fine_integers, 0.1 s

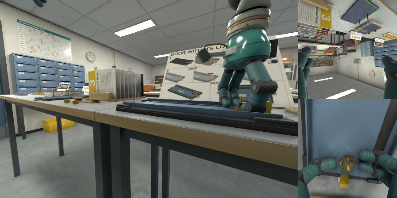R 448 27 15, 0 1 -100, 94 33 1, 36, tips 0 -27 130, 12 26 131, -12 25 131. L 206 578 335, 65 58 -50, -63 78 8, 126, tips 0 75 145, 12 -74 147, -12 -74 147. Base. Camera 166 53 59, 81 58 -9, 58 -81 0
44779,2731,1469,-18155,-25627,-137,3556,0,-2695,12961,1151,2611,13075,-1152,2530,13080,20639,57798,33489,-6635,20224,4898,12610,0,7514,14545,1151,-7402,14657,-1152,-7402,14657,0,0,0

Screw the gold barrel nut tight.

44813,2683,1566,-17267,-26230,-135,3536,0,-2735,12957,1152,2631,13077,-1152,2537,13021,20639,57803,33485,-6636,20224,4898,12610,0,7514,14545,1151,-7402,14657,-1152,-7401,14657,5,-17,-3
